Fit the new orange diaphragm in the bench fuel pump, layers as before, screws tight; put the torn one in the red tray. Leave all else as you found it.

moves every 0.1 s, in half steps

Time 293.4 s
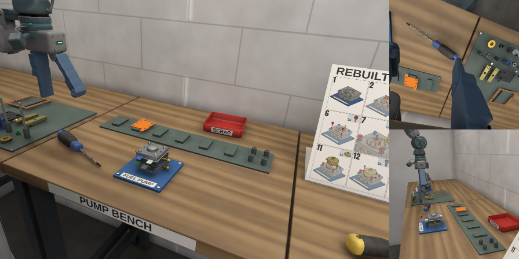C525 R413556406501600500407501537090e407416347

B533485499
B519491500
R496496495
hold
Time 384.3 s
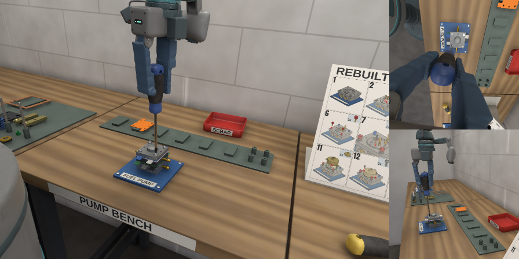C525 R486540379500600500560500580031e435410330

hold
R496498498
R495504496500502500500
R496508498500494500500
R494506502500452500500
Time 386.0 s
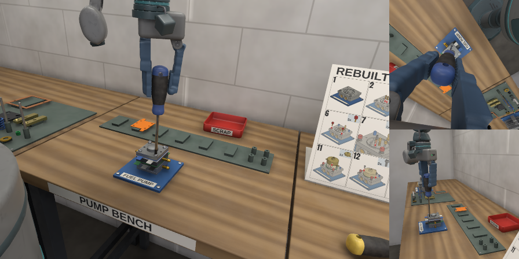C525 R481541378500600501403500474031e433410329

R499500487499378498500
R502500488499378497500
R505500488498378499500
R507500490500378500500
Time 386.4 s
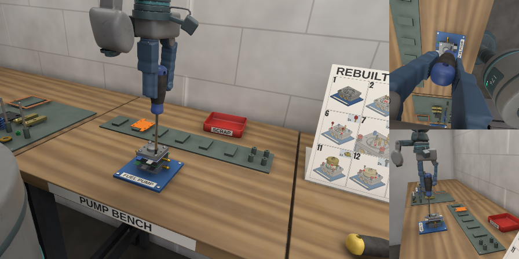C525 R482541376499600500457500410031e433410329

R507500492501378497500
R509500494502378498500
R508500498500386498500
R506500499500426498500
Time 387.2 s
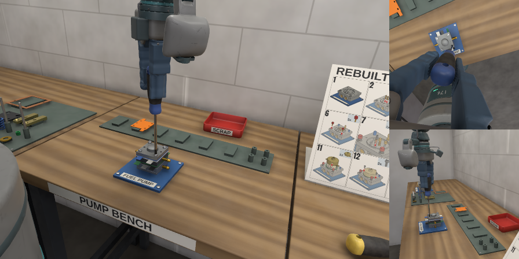C525 R484541375499600500552501414031e434410329

R498492499
R498486499501508498500
R494486499498550499500
R488492497498596499500
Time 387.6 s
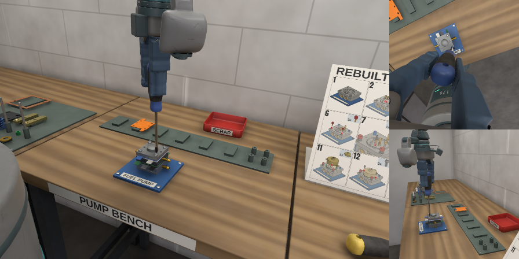C525 R484540375500600500540500408031e433409328

R487496501500622500500
R487498503500626502500
R488498506500626502500
R489498507500626502500
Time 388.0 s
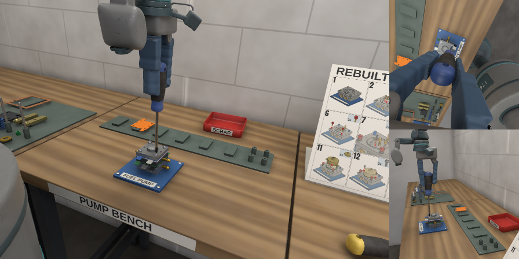C525 R482540376500600500455500411031e432409328

R492496506500626500500
R493496508498626501500
R497498510499626502500
R499498511500626500500
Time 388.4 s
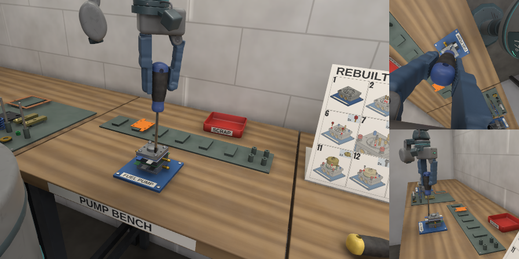C525 R481540377500600499402500479031e432409329

R504498509500626500500
R504496508500626500500
R505498505500626500500
R506496504500626500500
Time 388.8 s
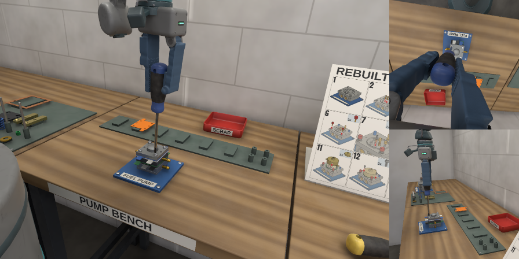C525 R483540379500600500423500563031e433410330

R508496501500626500500
R511496499500628500500
R511498496500628500500
R510498494500626500500
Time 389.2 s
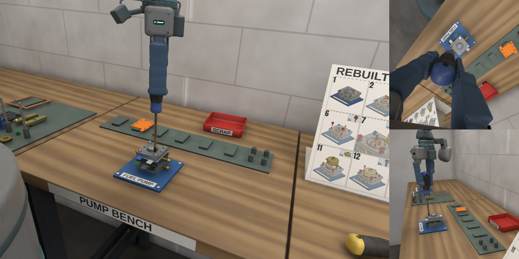C525 R485540380499600500491500600031e434410330

R506498492498626500500
R504496491498626499500
R502498490499626498500
R501498489500618500500
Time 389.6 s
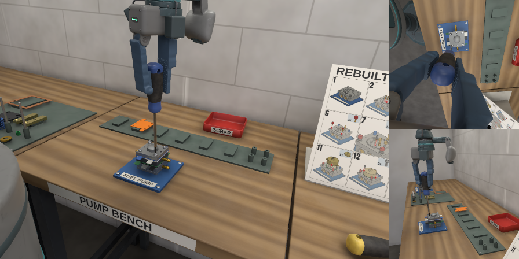C525 R486540378500600500579500561031e434410330

R499498492500576500500
R498496495498530499500
R496498499498506499500
hold
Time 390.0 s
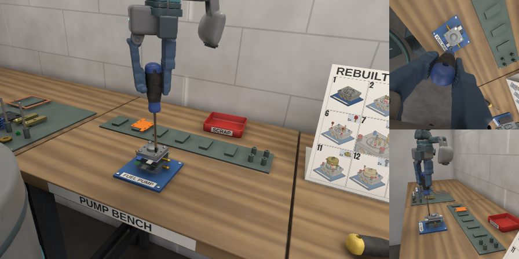C525 R487540377500600499595500531031e434410330

hold
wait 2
R498498499
R498504499
R497508501502492501500
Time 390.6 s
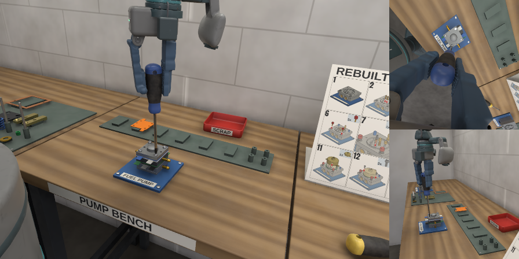C525 R487541377500600500595500531031e435410330

R497506503502450501500
R497500508503406499500
R494500508503380499500
R491500508503374500500
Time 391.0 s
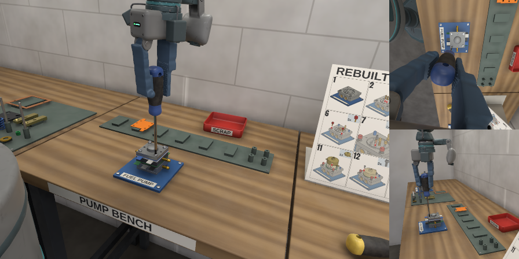C525 R486541379500600500556500583031e436411331

R490500506502372499500
R488500506502374499500
R486500503502374500500
R486500500502374500500
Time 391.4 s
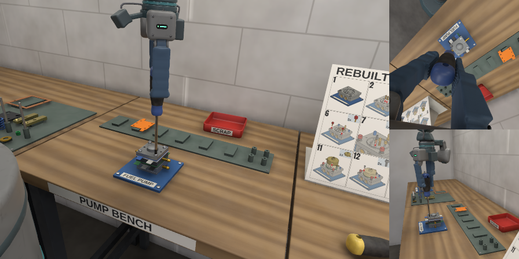C525 R484541380500600500470500595031e435411332

R486500497502374498500
R485500493503374499500
R488500493501372498500
R489500491502372499500
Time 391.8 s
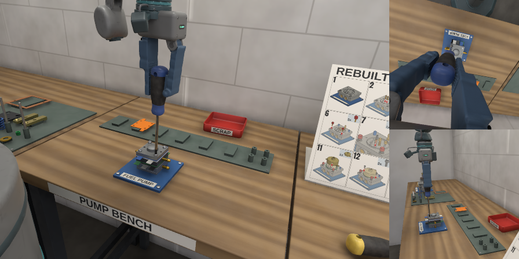C525 R482541379500600500407500536031e433410330

R492500488500374500500
R495500487502374500500
R496500486500374498500
R499500487500374498500
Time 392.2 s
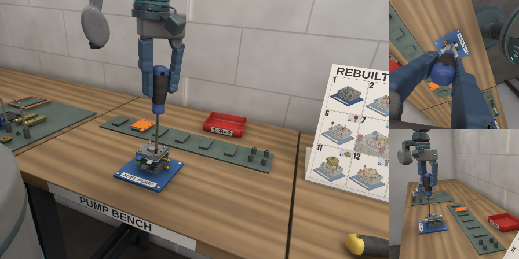C525 R481541377500600501414500449031e432410329

R501500487501374498500
R504500488501374498500
R507500489500374497500
R507500492501374497500
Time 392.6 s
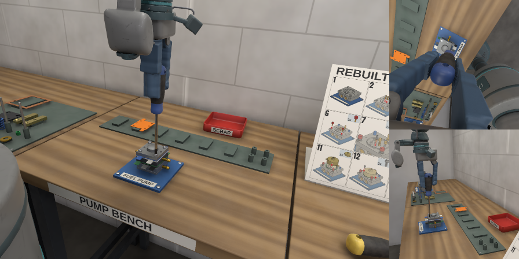C525 R483541375499600500486500401031e433410328

R509500496501374498500
R508500498502382496500
R504500499501422496500
R501500498
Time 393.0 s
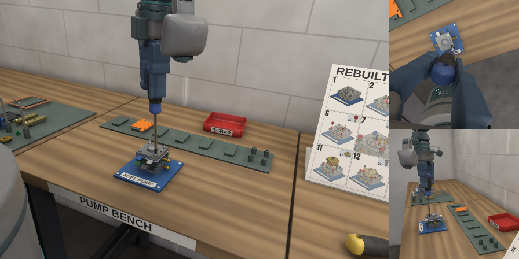C525 R484541375499600500551500414031e434410329

hold
hold
R498492499
R498486499501508498500
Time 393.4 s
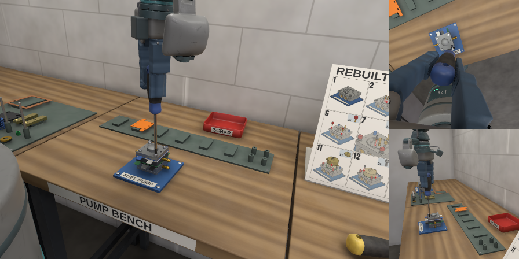C525 R484541375500600500551500414031e433410329

R494486499500550500500
R488492497500596500500
R487496501499622502500
R487498503500626502500
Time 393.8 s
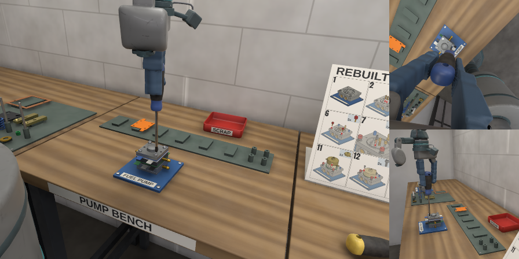C525 R483540375500600500487500401031e432409327

R490498506500626502500
R489498507499626502500
R493496508499626503500
R495496509498626501500
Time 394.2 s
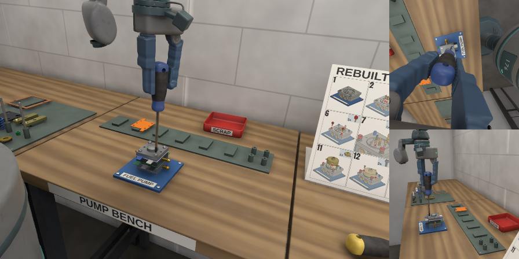C525 R482540377500600500415500448031e431409328

R497498510499626502500
R500498509500626500500
R502498509500626500500
R504496508500626500500
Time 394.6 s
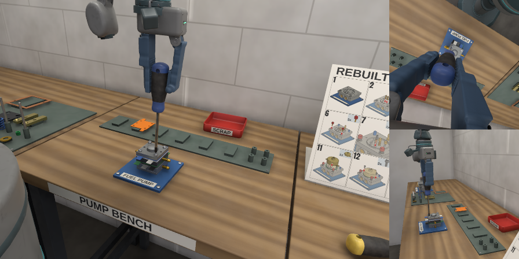C525 R482540379500600500406500534031e432410329

R505496505500626502500
R508498503501626502500
R510498500500626500500
R511496499500626500500
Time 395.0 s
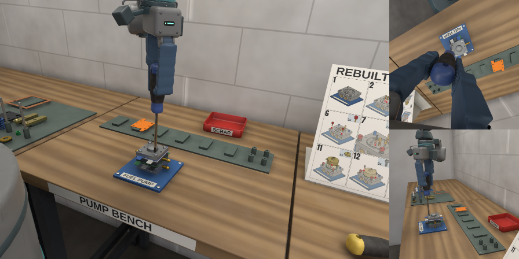C525 R484540380500600500468499595031e433410330

R509496495500626500500
R508498494498626500500
R506498492498626500500
R504496491498626500500
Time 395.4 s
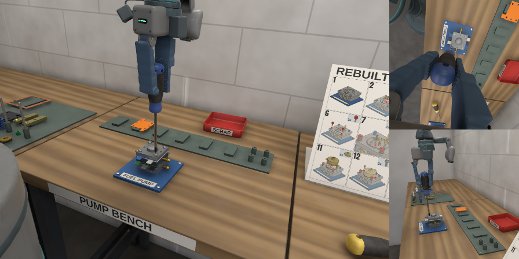C525 R486540379500600500544500590031e434410330

R503496488500628500500
R500498487500620500500
R499498492500576500500
R497498496500530500500
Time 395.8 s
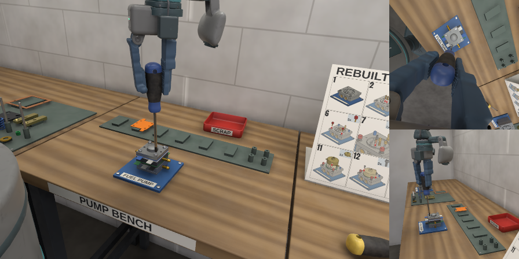C525 R487540377500600501595500532031e434410329

hold
hold
R498496499500500500500
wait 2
R497498497
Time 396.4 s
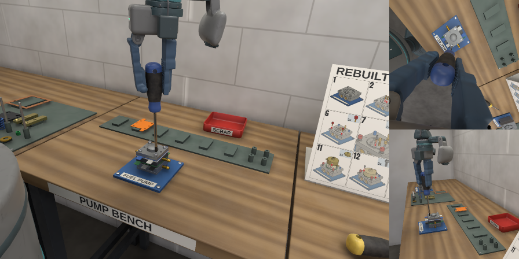C525 R487540377500600501595500531031e434410329

R497500497
R497506497
R498510499500492500500
R496506505500452500500
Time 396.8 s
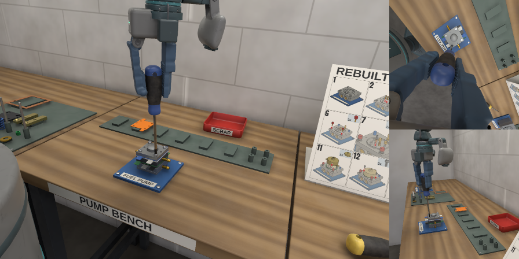C525 R487541377500600501594500535031e435410330

R497500509500406500500
R495500511500380500500
R492500511500374500500
R488500508502374499500
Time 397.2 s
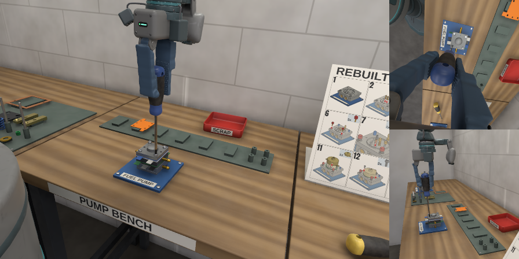C525 R486541379500600499536501593031e436411331

R487500505502374499500
R486500502502374500500
R486500500502374500500
R486500497502374500500
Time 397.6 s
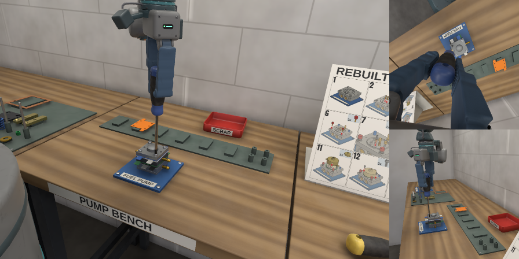C525 R484541380500600500450500587031e434411331

R486500496500374500500
R488500493500374500500
R489500491500374500500
R491500487500374500500
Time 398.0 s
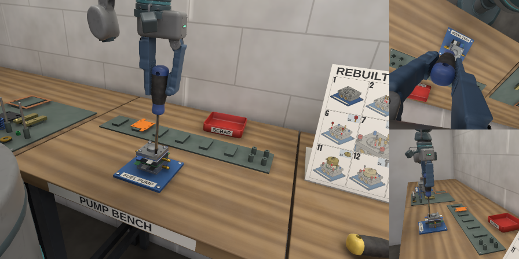C525 R482541379500600500401500515031e433410330

R492500486500374500500
R496500486500374500500
R499500485500374500500
R502500486501374498500
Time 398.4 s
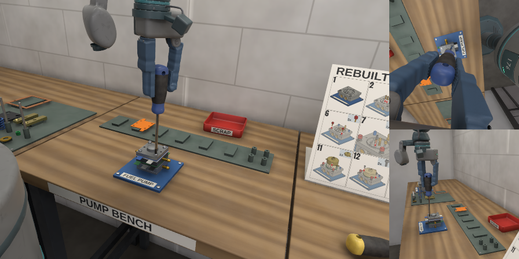C525 R482541377499600500427500432031e432410329

R502500487501376498500
R507500489500376497500
R508500494499374498500
R509500496499374498500
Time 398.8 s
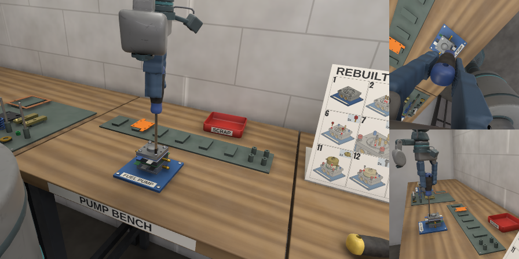C525 R483541375499600500507500400031e433410329

R510500496502382498500
R505500497502424498500
R501500498501470498500
hold
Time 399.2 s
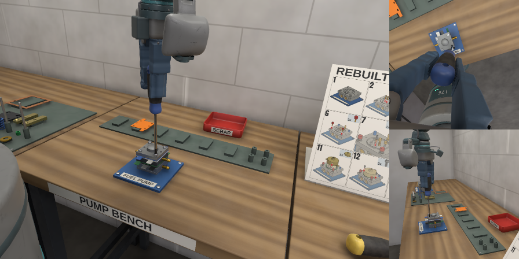C525 R484541375499600500550500414031e434410329

hold
R499492497
R497486498501508498500
R494486499501548498500
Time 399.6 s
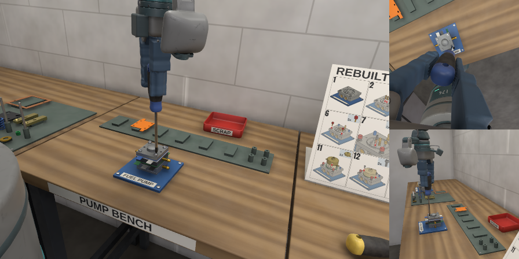C525 R484540375500600500546500411031e433410328

R489492499498590499500
R488496502499614502500
R487498503500618502500
R488498504500618502500
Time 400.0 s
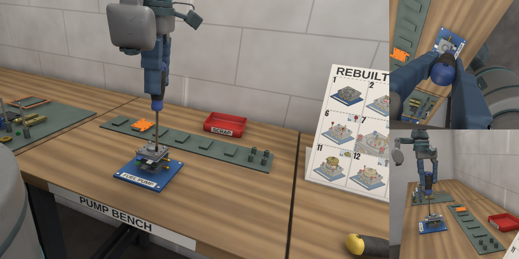C525 R482540375500600500469500405031e432409328

R491498506498618500500
R492496508498618501500
R494496509498618501500
R496498510500618500500
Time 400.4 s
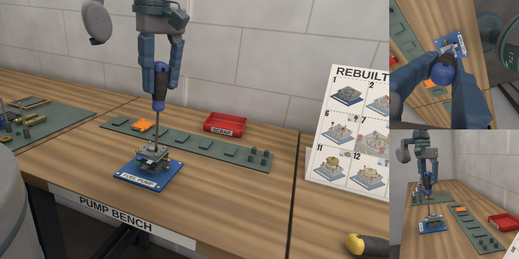C525 R481539377499600499409499460031e432409328

R501498510500618500500
R503498509500618500500
R503496508500618500500
R505496506500618500500
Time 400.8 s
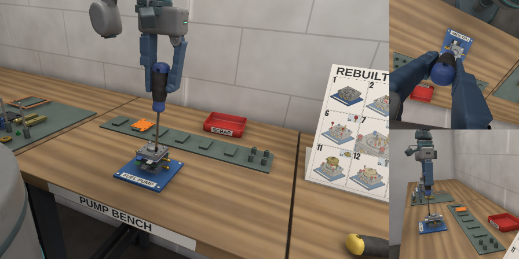C525 R482540379500600500409500541031e433410330

R506496504500618500500
R508498502500620500500
R510498502500612500500
R504498501500572500500
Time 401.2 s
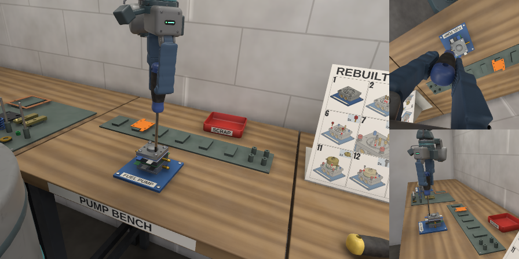C525 R485540380499600500466500594031e434410331

R501498498500528500500
hold
hold
hold
R496504499
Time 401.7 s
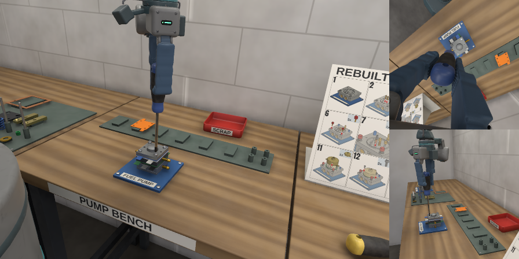C525 R485540380499600500471500596031e434410331

R496510499500494500500
R492508498501454498500
R489502496501410498500
R487500494501386498500
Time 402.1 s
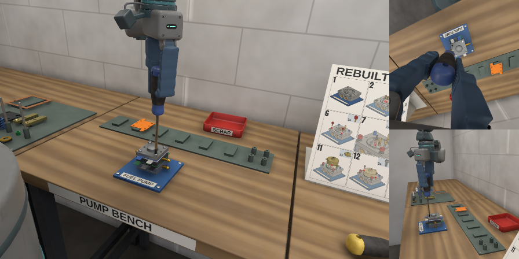C525 R484541380500600500443500582031e434410331

R487500494500380500500
R489500491499380499500
R489500490499380498500
R492500488499380498500
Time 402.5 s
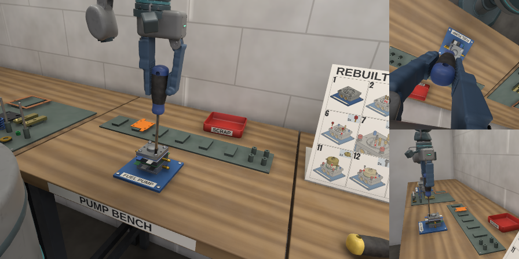C525 R482541379500600501401500512031e433410330

R496500486500380500500
R499500486500380500500
R500500487500380500500
R502500489499380497500
